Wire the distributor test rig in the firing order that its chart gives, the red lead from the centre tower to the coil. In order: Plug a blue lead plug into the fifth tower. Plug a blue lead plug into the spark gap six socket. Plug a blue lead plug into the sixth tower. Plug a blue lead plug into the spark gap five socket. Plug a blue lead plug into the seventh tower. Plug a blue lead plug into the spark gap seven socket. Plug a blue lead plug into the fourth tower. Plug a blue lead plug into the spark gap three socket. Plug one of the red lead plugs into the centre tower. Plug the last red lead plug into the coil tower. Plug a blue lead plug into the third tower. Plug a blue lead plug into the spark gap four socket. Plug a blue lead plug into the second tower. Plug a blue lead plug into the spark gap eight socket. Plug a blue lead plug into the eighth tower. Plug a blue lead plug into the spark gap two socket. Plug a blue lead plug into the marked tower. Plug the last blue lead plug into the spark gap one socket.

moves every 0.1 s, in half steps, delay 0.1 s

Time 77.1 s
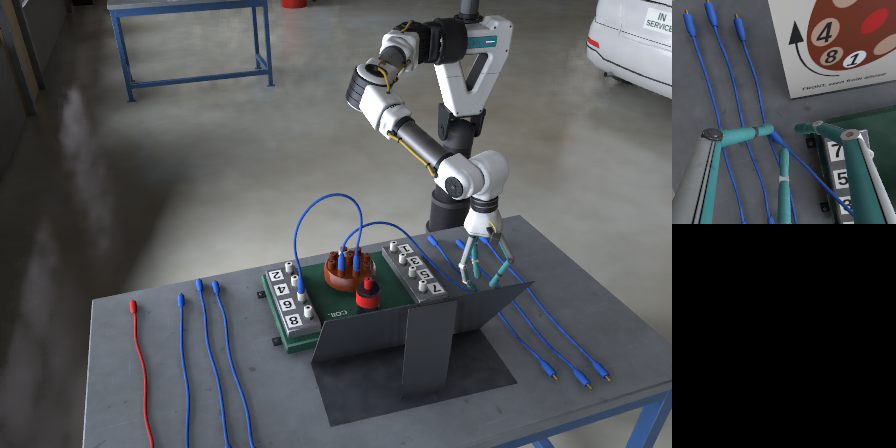C532 R583706508509599495411511544038t500475699i522513699m478513699e519608575

R490504524479518484500
R489506528475522480500
R489506533472522476500
R488508535473524474500
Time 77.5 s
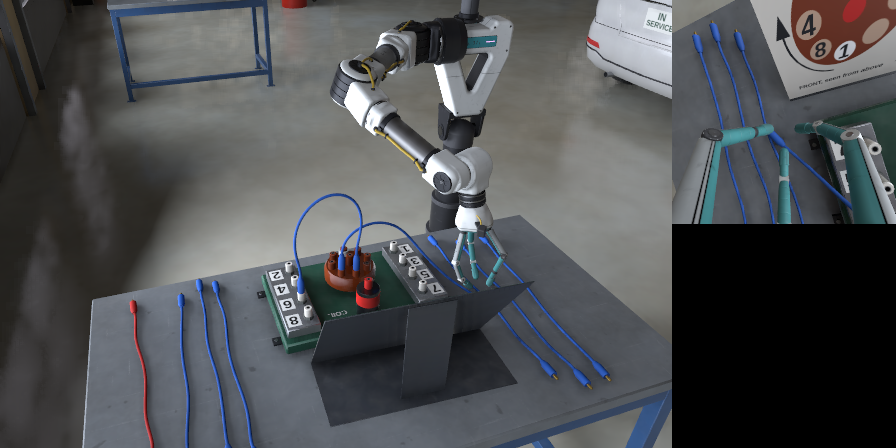C532 R582707511517597482417524550038t500475699i522513699m478513699e509606580

R488508535473522474500
R488508535474522473500
R489510533475522471500
R489510533476522469500
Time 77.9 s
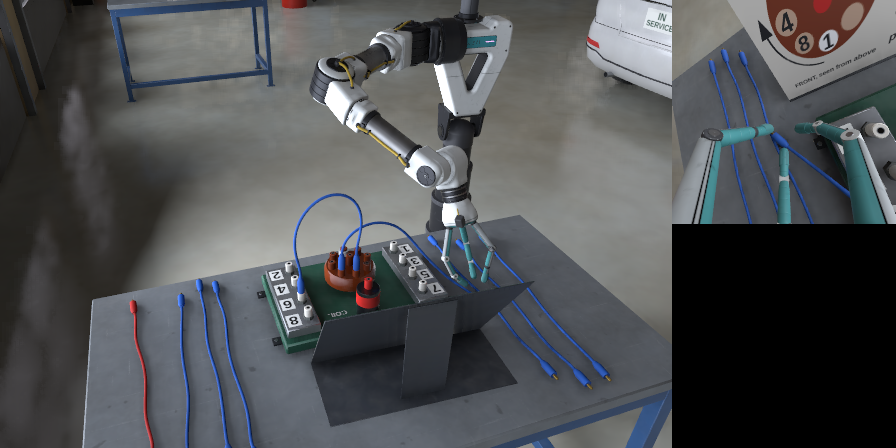C532 R580708515527589464429544555038t500475699i522513699m478513699e496607588

R491510534476522469500
R491510534476520469500
R491510534477520467500
R491510534477518467500
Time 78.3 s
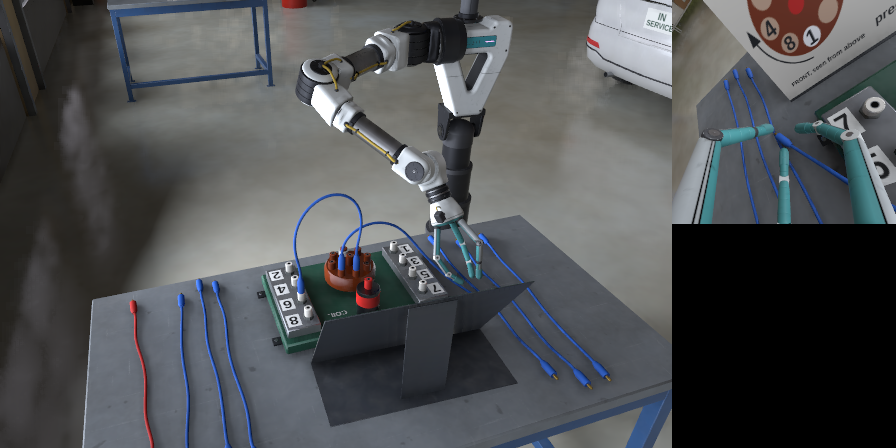C532 R579709518536578449445562555038t500475699i522513699m478513699e486611597

R490510531478516468500
R494508524482512475500
R495504518487510482500
R499500511492506489500
